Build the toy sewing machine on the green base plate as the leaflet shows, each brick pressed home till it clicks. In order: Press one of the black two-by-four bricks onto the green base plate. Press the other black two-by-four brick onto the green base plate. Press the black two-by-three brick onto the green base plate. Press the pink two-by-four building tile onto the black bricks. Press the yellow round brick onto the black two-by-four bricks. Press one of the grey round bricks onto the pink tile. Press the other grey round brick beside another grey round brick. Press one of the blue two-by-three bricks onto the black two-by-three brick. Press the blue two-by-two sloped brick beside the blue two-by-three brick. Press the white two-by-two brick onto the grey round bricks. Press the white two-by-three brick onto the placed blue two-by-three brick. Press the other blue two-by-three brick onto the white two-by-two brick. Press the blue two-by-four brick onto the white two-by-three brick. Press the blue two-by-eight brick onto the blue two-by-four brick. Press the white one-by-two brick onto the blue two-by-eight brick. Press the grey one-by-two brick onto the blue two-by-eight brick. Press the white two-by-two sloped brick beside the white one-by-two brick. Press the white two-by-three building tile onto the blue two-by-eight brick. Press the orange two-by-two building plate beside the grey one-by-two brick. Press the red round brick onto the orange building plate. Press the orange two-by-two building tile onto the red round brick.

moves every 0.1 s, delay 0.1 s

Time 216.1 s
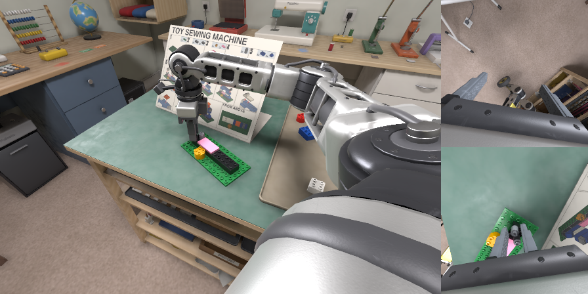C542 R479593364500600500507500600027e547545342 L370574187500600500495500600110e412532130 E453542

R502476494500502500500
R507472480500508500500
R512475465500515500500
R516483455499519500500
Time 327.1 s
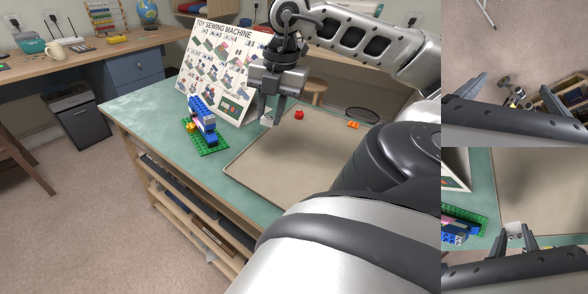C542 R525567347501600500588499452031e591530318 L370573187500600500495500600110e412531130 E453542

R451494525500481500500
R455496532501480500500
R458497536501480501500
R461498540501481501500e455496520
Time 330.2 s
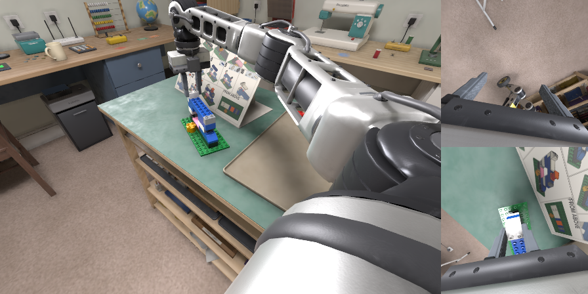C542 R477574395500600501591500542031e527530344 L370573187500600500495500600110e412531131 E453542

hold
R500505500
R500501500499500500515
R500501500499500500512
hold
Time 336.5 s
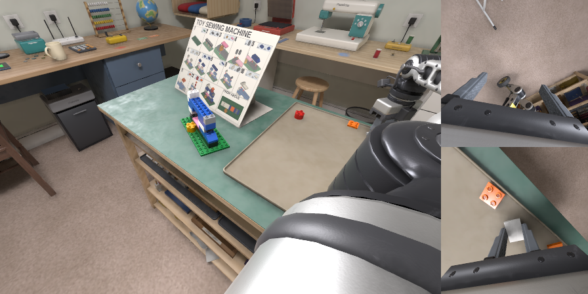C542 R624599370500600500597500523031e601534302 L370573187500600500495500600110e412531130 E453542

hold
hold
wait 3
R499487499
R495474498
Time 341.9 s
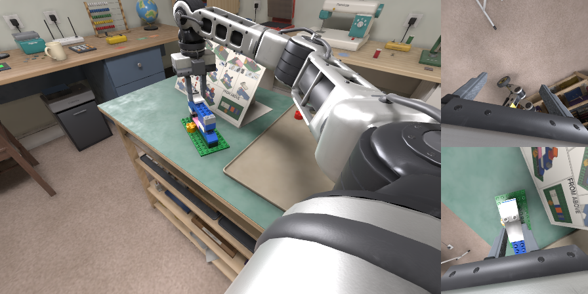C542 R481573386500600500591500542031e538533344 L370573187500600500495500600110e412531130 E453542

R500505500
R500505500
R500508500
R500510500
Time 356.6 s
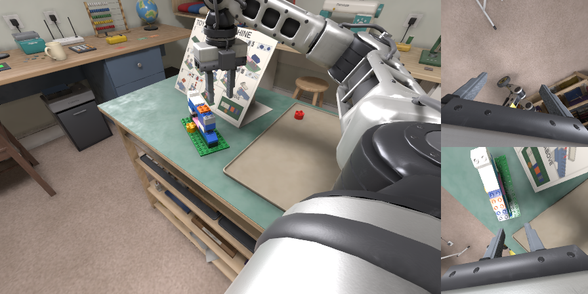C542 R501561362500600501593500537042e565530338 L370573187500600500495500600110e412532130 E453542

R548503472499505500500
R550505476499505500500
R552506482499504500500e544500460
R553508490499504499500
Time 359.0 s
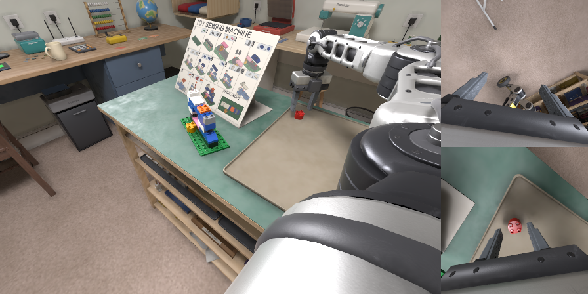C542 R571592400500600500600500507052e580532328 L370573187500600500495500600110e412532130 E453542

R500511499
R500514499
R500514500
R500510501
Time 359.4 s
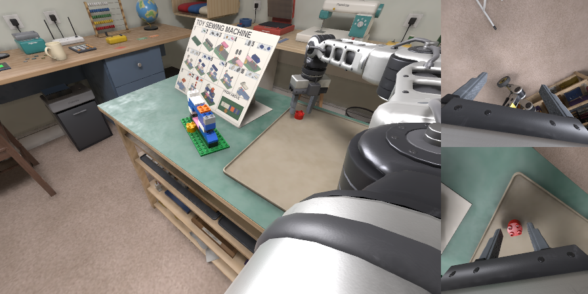C542 R571595400500600500600500506052e580533328 L370573187500600500495500600110e412532130 E453542

R499504500
hold
R500500500
hold
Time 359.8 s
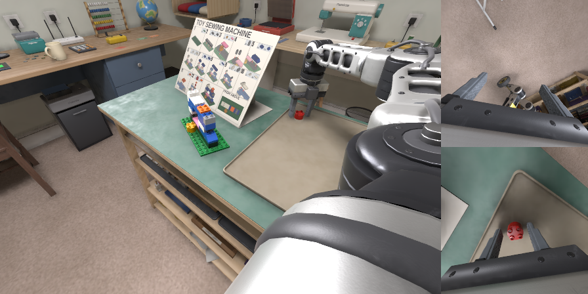C542 R571598400500600500600500506052e580533329 L370573187500600500495500600110e412532130 E453542

R500500500500500500460
R500500500500500500460
R500500500500500500463
hold
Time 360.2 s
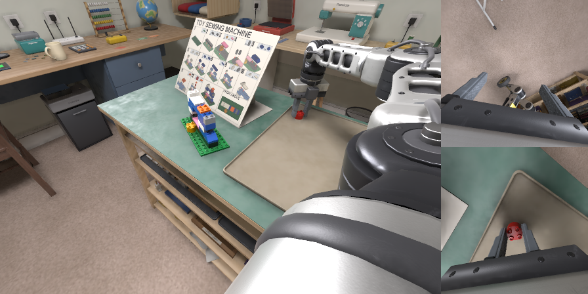C542 R571598400500600500600500506030e580533329 L370573187500600500495500600110e412532130 E453542

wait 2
R500488498
R498474495
R495465484500499500500
R492464471
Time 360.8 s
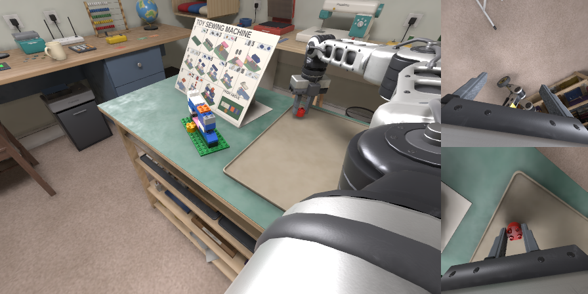C542 R571593399500600500600500506030e581532327 L370573187500600500495500600110e412532130 E453542

R490469461499497500500
R487475455499496500500e526496472
R484480451499495500500e525500469
R483483450499495501500
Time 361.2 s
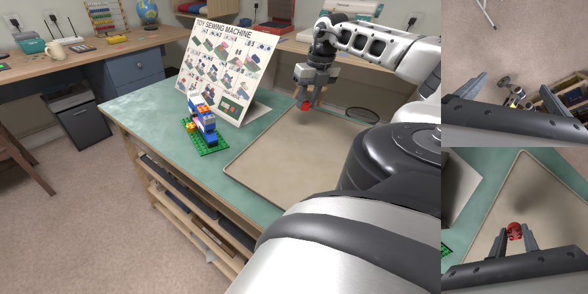C542 R566579384501600501599499510030e592529317 L370573187500600500495500600110e412532130 E453542

R481484451499495501500
R477484453499496500500
R472483456499496500500
R468483460498495500500e502502497
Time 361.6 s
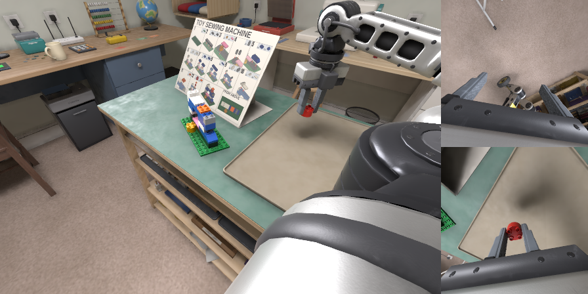C542 R558572364500600501598499517030e600529305 L370573187500600500495500600110e412532130 E453542

R463483466498495501500e496505508
R457484473499495501500
R451486483499495500500
R448489493499495500500
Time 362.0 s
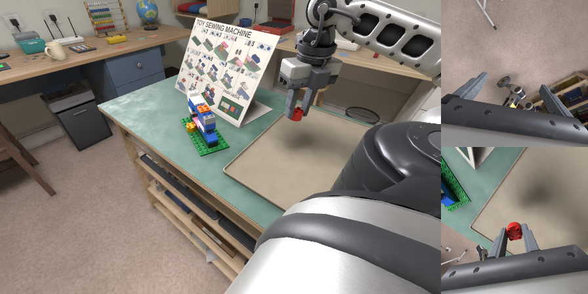C542 R543565349500600501597500524030e598530308 L370573187500600500495500600110e412532130 E453542

R447491505499496500500
R448493513500496501500
R450495520500495501500
R453497525500495500500
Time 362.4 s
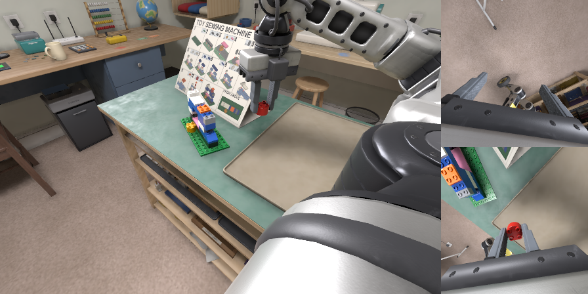C542 R520560350500600500595500530030e584530326 L370573187500600500495500600110e412532130 E453542

R455499529500496500500
R456500532501496501500e454499522
R457502533501495501500e455497518
R460505532501495500500
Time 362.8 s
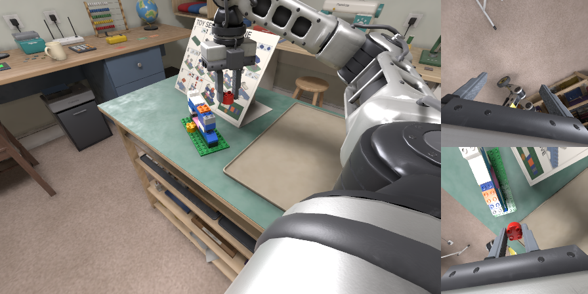C542 R501560362500600499593500537030e564530338 L370573187500600500495500600110e412532130 E453542

R469510525501496500500
R480514517
R492514509
R498510504
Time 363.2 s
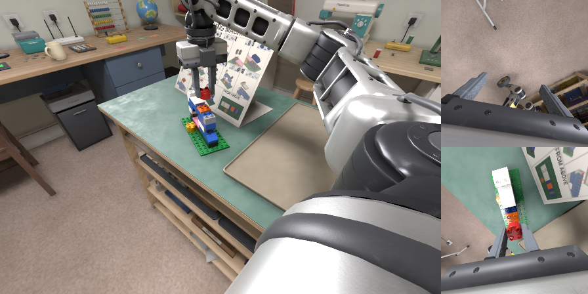C542 R487563373501600499591500542030e549530343 L370573187500600500495500600110e412532130 E453542

R500506501
R500503500
hold
hold
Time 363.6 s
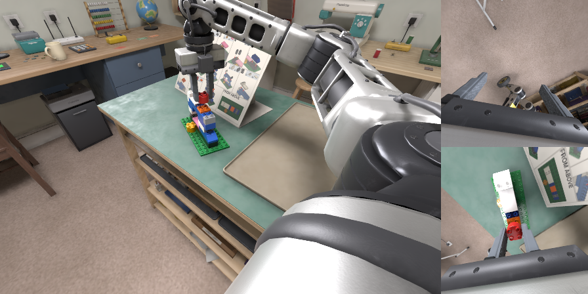C542 R487566374500600500591500542030e549531343 L370573187500600500495500600110e412532130 E453542

hold
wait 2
R500507500
R500512500500499500500
R500512500
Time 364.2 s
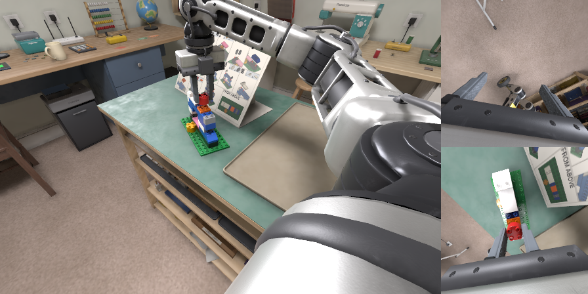C542 R487568374500600500591500542030e549532343 L370573187500600500495500600110e412532130 E453542

R500508500
R500506500
R500506500
R500506500
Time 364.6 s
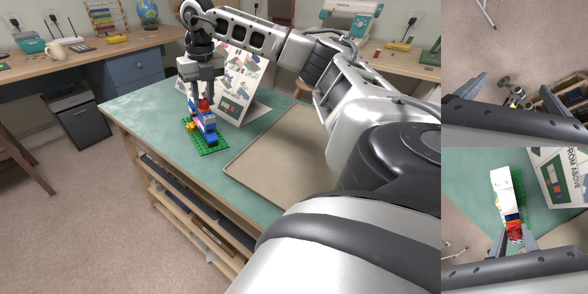C542 R487571374500600500591500542030e550533343 L370573187500600500495500600110e412532130 E453542

R500508500
R500510500
R500510500
R500509500
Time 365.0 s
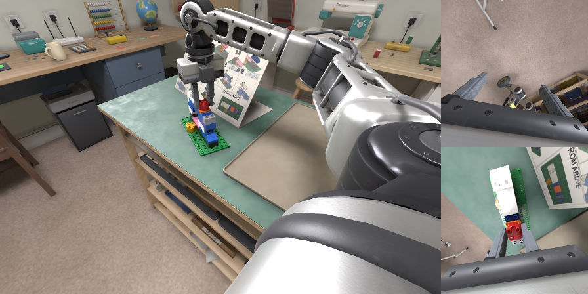C542 R487572374500600500591500542030e550533343 L370573187500600500495500600110e412532131 E453542

hold
hold
R500505500
R500502500500500500514
R500501500500500500512
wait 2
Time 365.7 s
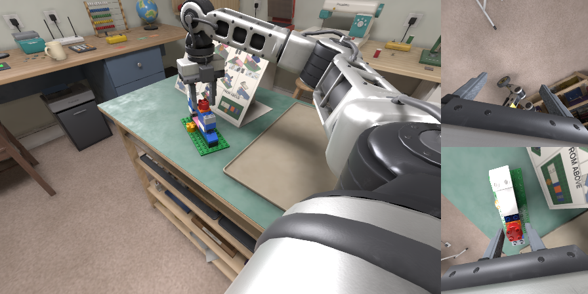C542 R487572374500600500591500542042e550533343 L370573187500600500495500600110e412532130 E453542

R500497499
R501486498
R504474495
R513470482500503500500
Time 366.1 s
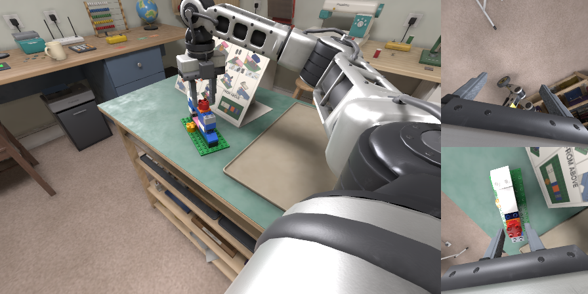C542 R487568373500600500591500542042e550533343 L370573187500600500495500600110e412532130 E453542

R523474469500506500500
R532484461499510500500
R538495461499514500500
R546503469499517499500
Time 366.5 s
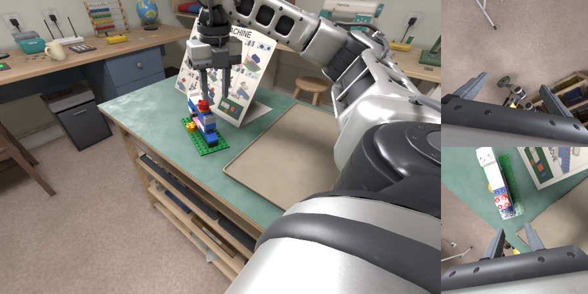C542 R497559360499600500595500532042e560530340 L370573187500600500495500600110e412532130 E453542

R552507479499517499497
R555508487499516500500
R557509492499516500500
R557509496500517500500
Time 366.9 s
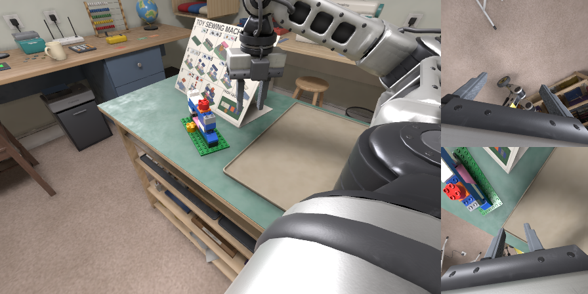C542 R519562351500600500600500509039e581530328 L370573187500600500495500600110e412532130 E453542

R557510498500517500500e538499457
R556510499500516499500
R556510500499516500500
R557510500499516500500
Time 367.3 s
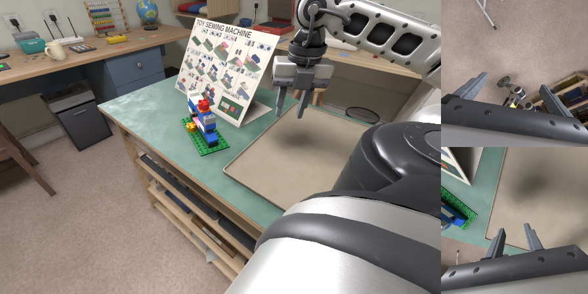C542 R543566350500600500599500484039e597529309 L370573187500600500495500600110e412532130 E453542

R557510502500516499500e518490459
R556510503500516499500
R556510503500516499500
R556510503500516500500
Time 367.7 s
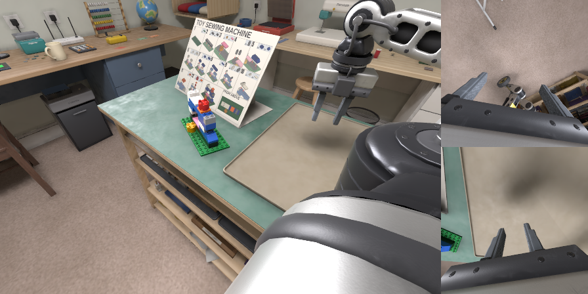C542 R568571351500600500592500461039e605526292 L370573187500600500495500600110e412532130 E453542

R556510504501516500500
R556510504501516499500e503501485
R556510504500517499500e502502490
R556510505500517500500e501502496
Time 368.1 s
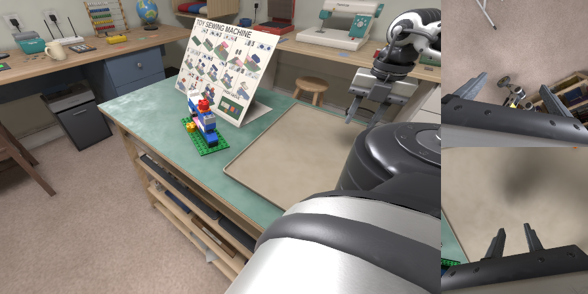C542 R592575352500600500580500440039e607525283 L370573187500600500495500600110e412531130 E453542

R556510505500516500500e500502501
R555511505500516499500e499504505 Le500497500
R555511506500516499500e498504509
R555511507501516499500e498504517 Le500496499
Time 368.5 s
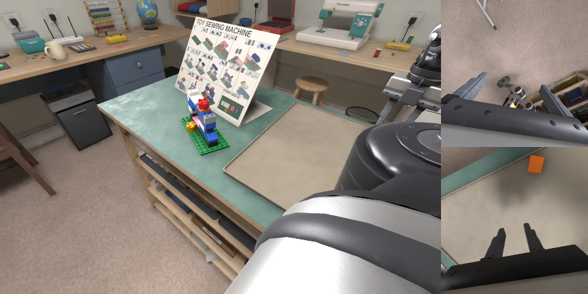C542 R616579354500600500563500422039e607526282 L370573187500600500495500600110e412531130 E453542

R555511507500516499500
R551512507500515499500
R546515507500514499500
R535517505501512500500
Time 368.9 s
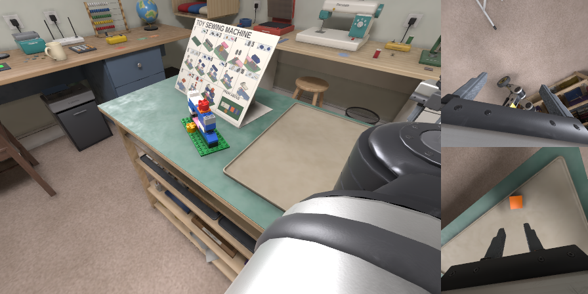C542 R639585356500600499544500410039e605528291 L370573187500600500495500600110e412531130 E453542

R522519504501509500500
R511515503
R504508503500501499500
hold
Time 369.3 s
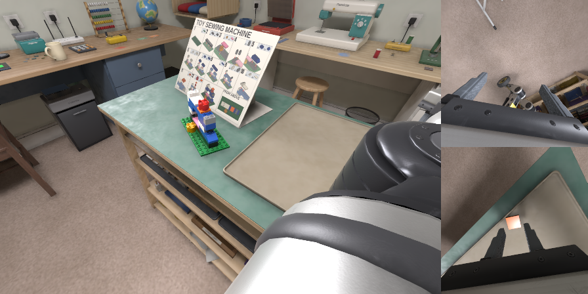C542 R647591357499600500534500406039e602532302 L370573187500600500495500600110e412531130 E453542

hold
hold
R498507500
R497514501
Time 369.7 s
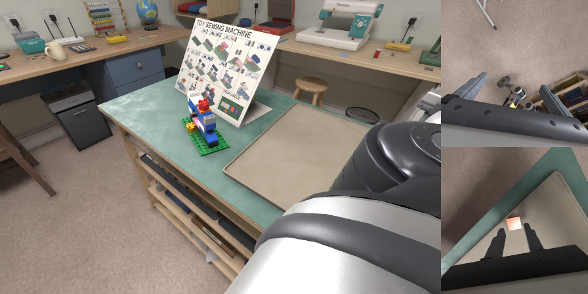C542 R647592358500600500534500406039e601533302 L370573187500600500495500600110e412531130 E453542

R498517501500501500500
R499516501
R500511500
R500505500
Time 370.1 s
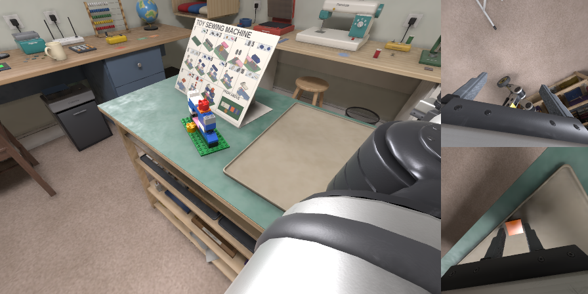C542 R647599358500600500533500405039e601535302 L370573187500600500495500600110e412531130 E453542

R500501500
hold
R500500500500500500461
hold
hold
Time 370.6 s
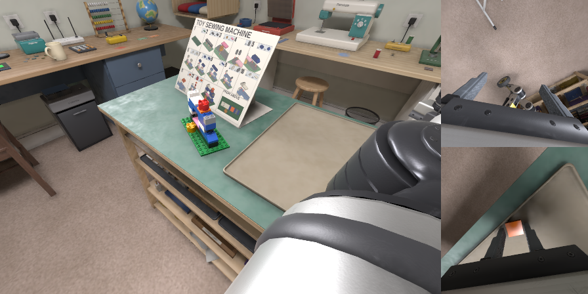C542 R647600358500600500533500406037e601536302 L370573187500600500495500600110e412531130 E453542

hold
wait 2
R499487500
R495473500
R482465499e511486478
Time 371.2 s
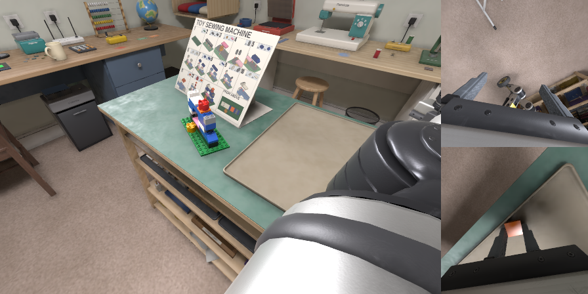C542 R646598358500600500533500405031e601535302 L370573187500600500495500600110e412531130 E453542

R467465498500499500500e512485470
R456471497e511487470
R449479496
R445486497500499501500
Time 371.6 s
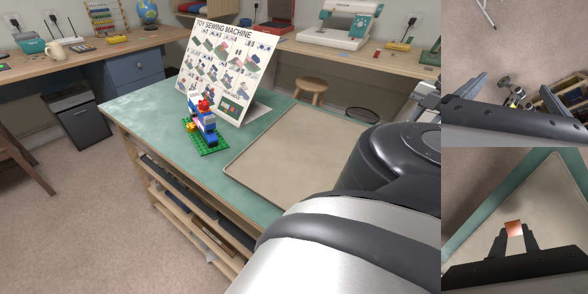C542 R634584357501600500534500406031e606529291 L370573187500600500495500600110e412531130 E453542

R444489497
R444490497499499501500
R444490497499499501500e500499498
R443490497e500502500
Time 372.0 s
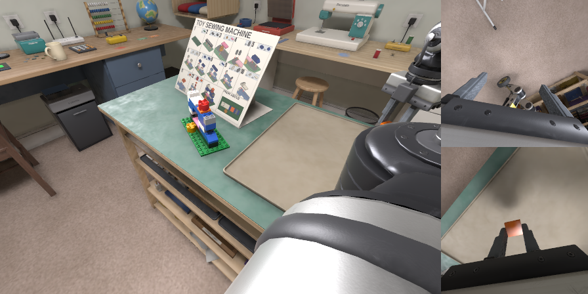C542 R611578356501600500535500406031e607525284 L370573187500600500495500600110e412531130 E453542

R443490498500499501500
R443490498
R444491498500499501500
R444490499500499501500
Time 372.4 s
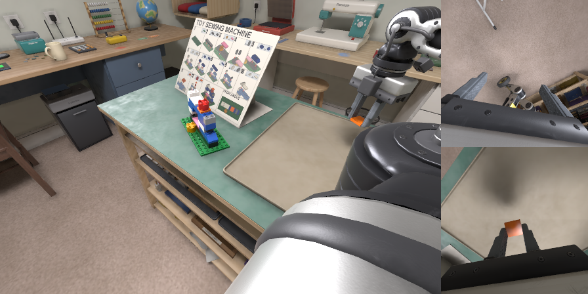C542 R588574355501600500536500407031e607525286 L370573187500600500495500600110e412531130 E453542

R444490499499498501500e493503525
R444490499e490504530
R445490499500499500500e488502531
R445491499500499500500e484503535
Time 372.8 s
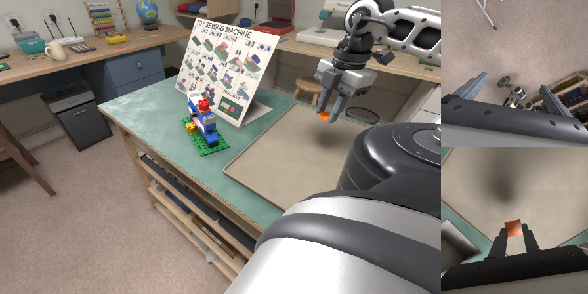C542 R564569355500600500538500407031e604525296 L370573187500600500495500600110e412531130 E453542

R445491500
R445490501500499501500
R445490502
R445491502500499500500
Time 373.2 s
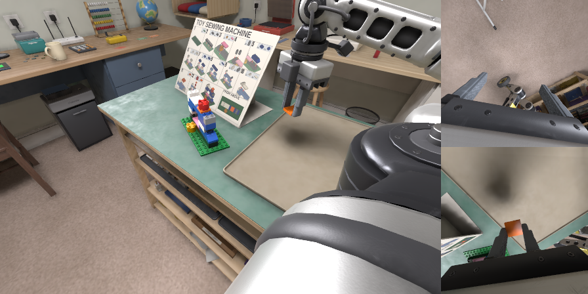C542 R540565355500600500539500408031e596526312 L370573187500600500495500600110e412531130 E453542

R445491503500499500500
R445491505500499500500
R445491508500499500500
R446493512500499500500
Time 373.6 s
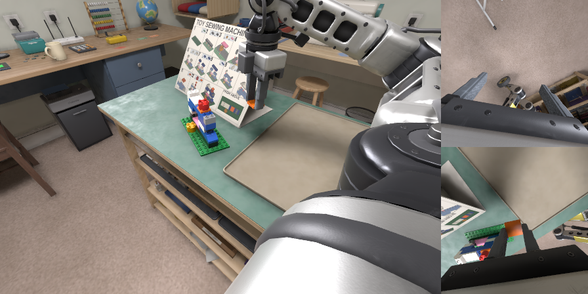C542 R517561357500600500540500408031e579530330 L370573187500600500495500600110e412531130 E453542

R448495517e450502525
R454499526500499501500e455493518 Le500500500
R460503532501498501500e461488512 Le500502500
R471510529e472494507
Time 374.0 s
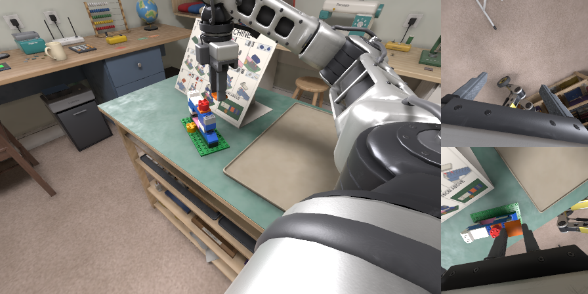C542 R495559364500600499541499409031e557532341 L370574187500600500495500600110e412531130 E453542

R482515520e482501504
R492515511e494504501
R498511504e500502500
R500506501
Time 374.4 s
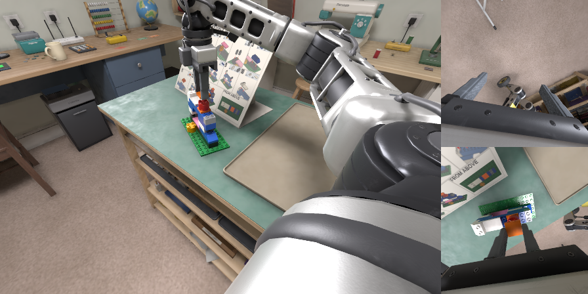C542 R486564373500600500542500409031e548530343 L370573187500600500495500600110e412532130 E453542

hold
hold
hold
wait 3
R500503499
